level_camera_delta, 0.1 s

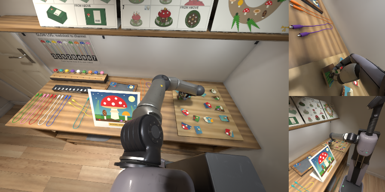R 298 640 490, 0 100 0, -34 0 94, 1, tips 12 29 105, 13 49 106, 5 37 58, -8 34 51. Base. Head -85 52. Camera 681, 0 79 61, 100 0 0

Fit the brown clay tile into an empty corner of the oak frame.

R485473500499495500499t501509497i501491497m500500497r500500498 B500500500
